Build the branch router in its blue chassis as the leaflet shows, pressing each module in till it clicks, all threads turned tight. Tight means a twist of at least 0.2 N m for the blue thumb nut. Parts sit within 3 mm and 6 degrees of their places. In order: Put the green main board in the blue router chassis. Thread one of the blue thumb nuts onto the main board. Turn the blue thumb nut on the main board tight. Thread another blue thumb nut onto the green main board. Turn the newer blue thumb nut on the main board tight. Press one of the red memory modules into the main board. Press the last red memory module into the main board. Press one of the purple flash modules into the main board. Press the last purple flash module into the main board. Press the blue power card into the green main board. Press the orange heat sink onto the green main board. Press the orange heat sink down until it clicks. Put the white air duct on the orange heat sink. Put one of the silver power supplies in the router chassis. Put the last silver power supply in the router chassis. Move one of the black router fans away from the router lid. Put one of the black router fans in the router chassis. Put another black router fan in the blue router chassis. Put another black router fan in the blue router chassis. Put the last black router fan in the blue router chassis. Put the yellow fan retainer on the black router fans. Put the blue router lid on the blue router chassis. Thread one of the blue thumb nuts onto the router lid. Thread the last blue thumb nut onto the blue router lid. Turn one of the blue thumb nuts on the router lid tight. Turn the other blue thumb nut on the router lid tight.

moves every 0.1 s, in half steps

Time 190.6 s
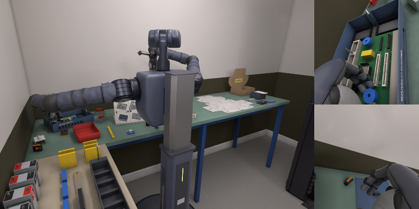C518 R489555625499600500501500600029t515525624i524569625m507569625r490540566l479539560e568528599 L330628533500600499489499401024t515474624i524434625m506435625r491460557l478460552e377566455

L500500498500428502500i500498500
L500500498500426500500t501500500m500497500r500500502l501500501
L502500500500428500500i500499500r500500503
L502498502502432500500t500500501i500499500r500501503l501501505
L500498502502434500500m501499500r499499505
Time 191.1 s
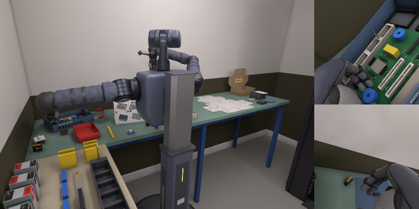C518 R489555625499600500501500600029t515525624i524569625m507569625r490540566l479539560e568528599 L330627533500600500551500414027t515474624i524432625m506432625r491461560l479460555e379561444

L500500500500430500500r500500504
L500500500500428500500r500500503l500500502
L498500500500430500500r500500502l500500502
L498498500500450500500r500500502
Ll500500502
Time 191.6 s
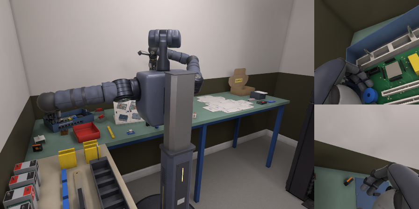C518 R489555625499600500501500600029t515525624i524569625m507569625r490540566l479539560e568528599 L330627533500600500588500453027t515474625i524432625m507431625r490460565l479461559e378562446

Lr500500502
hold
Lt500496500i500501501m500503500
L500500500500504500500t500493500i500504501m500505500
L500500500500512500500m500505500
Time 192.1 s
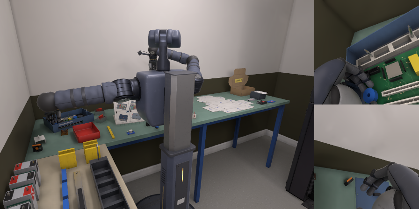C518 R489555625499600500501500600029t515525624i524569625m507569625r490540566l479539560e568528599 L330627533500600500587500451022t515471625i524434626m507434626r490460566l479461560e378562446

L500500500500526500500t500499500i500507500m500505500
L500500500500540500500i500507499m500500499
L500502500500552500500t499494498i499503499m500502499
L500502498500560500500t500482495i498507497m499507497r500499498l500500498
L500500498500564500500t502473491i498511496m499512496r500500497
